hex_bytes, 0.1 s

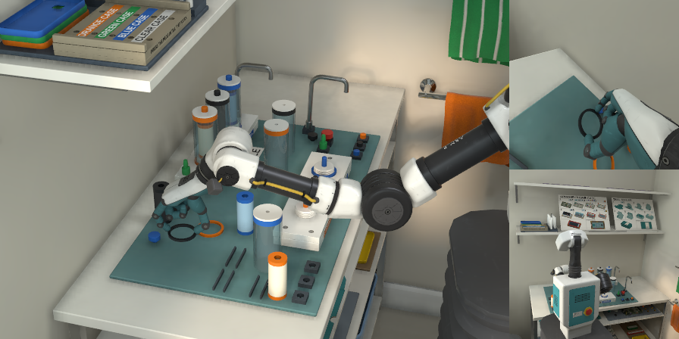R -159 1006 1441, -2 100 0, -99 -2 13, 31, tips 15 15 114, 15 78 115, 7 43 66, -9 40 59, -21 40 54. Base. Camera 1889, 0 51 86, 100 1 0

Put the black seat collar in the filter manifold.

76C74F73E7FB800845D75800800800800800800800800800800800800800800800800800800
